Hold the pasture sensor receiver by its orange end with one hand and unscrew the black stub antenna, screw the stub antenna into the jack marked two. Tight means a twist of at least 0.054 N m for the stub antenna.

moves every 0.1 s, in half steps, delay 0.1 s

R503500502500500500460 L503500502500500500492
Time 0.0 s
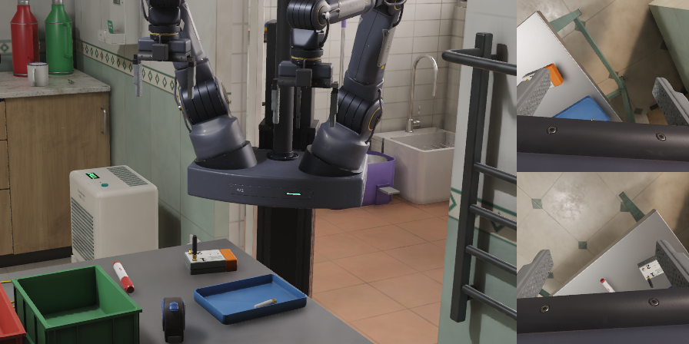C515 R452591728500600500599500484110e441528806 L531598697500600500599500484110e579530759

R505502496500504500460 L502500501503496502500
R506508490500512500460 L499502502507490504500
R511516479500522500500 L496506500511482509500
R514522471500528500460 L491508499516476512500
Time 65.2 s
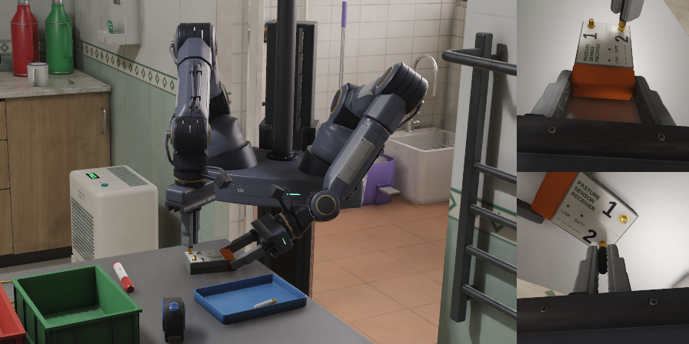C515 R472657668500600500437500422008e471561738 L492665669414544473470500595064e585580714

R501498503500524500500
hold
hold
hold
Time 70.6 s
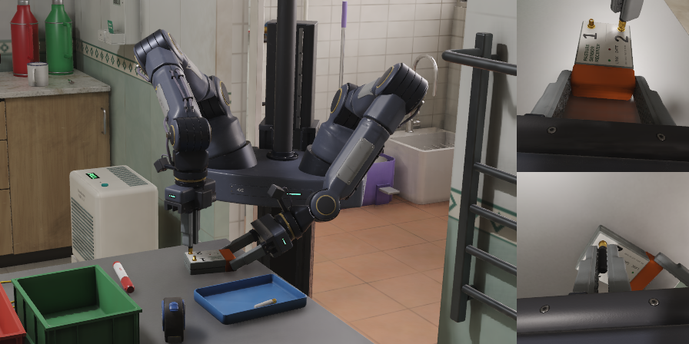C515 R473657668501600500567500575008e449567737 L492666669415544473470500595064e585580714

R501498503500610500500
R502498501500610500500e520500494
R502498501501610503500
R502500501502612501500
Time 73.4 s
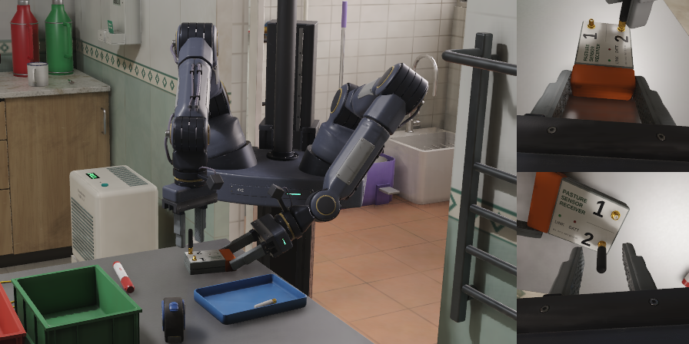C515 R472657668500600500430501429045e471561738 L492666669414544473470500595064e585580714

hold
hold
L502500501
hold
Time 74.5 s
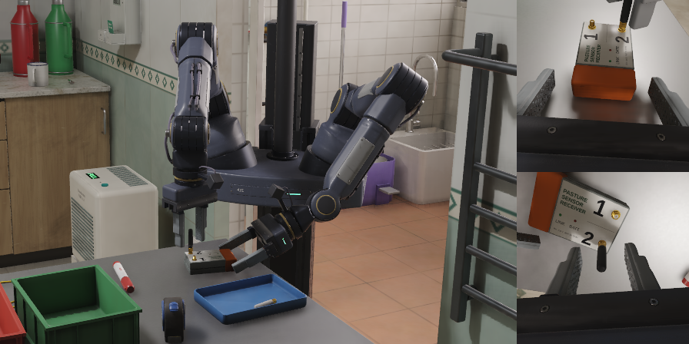C515 R472655668501600501430501429045e471560738 L492665669414544473470500595100e585580714

R502424504 L515462507
R503412511 L519450507
R502414527 L522440509
R502430539 L521442508
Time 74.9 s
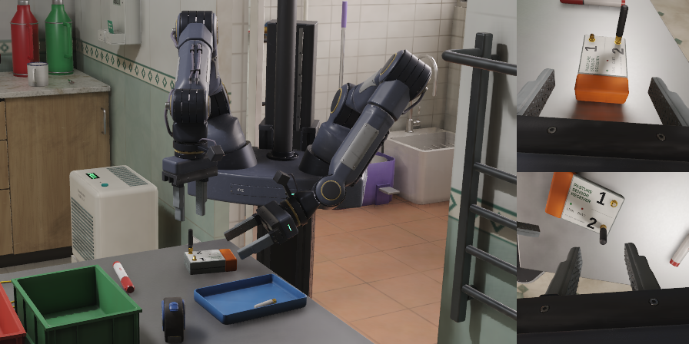C515 R472640669501600500430501429045e470554742 L495657670414544473470500595100e586573717

R500444538 L517452506
R502468527 L511470505
hold
hold
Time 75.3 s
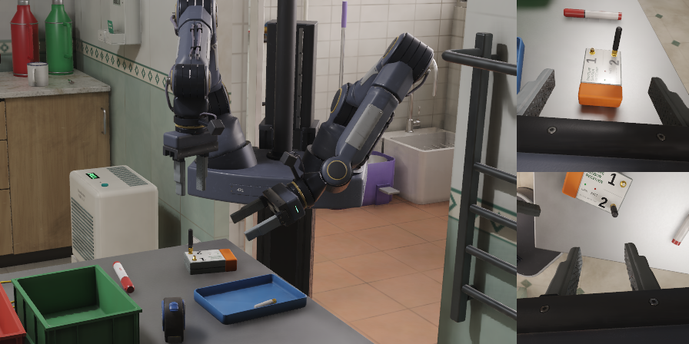C515 R472631676501600500430501429045e469546750 L498648671414544473470500595100e588564722

hold
hold
R502498504
hold
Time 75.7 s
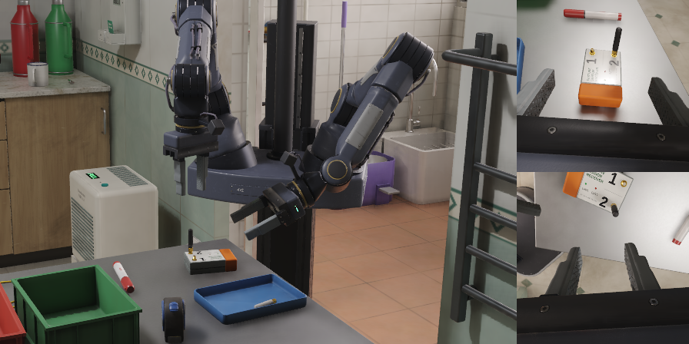C515 R472631676500600501430501429045e469546750 L498648671414544473470500595100e588564722

hold
hold
hold
hold
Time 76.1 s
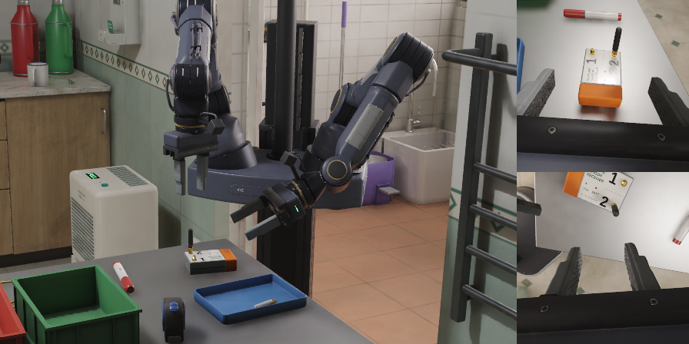C515 R472631676500600501430501429045e469546750 L498648671414544473470500595100e588564722

done
